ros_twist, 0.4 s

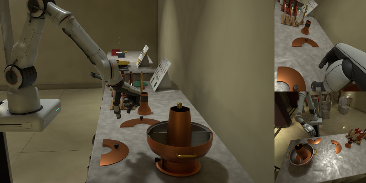R 560 6 219, -6 11 -99, 58 81 6, 32, tips 21 29 177, 22 103 178, 9 62 105, -14 57 94, -31 55 85. Base. Camera 694 -1281 688, -5 96 -27, 100 5 -1

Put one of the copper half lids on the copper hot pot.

twist: {linear: {x: -0.067, y: 0.011, z: -0.178}, angular: {x: 0.00, y: 0.07, z: 0.69}}
gripper: {position: 0.032}
thumb: {thumb_x: 0.000, thumb_y: 0.000, thumb_z: 0.000}
index: {index_x: 0.000, index_y: 0.000, index_z: 0.000}
middle: {middle_x: 0.000, middle_y: 0.000, middle_z: 0.000}
ring: {ring_x: 0.000, ring_y: 0.000, ring_z: 0.000}
little: {little_x: 0.000, little_y: 0.000, little_z: 0.000}
cmd_vel: {linear: {x: 0.000, y: 0.000}, angular: {z: 0.000}}
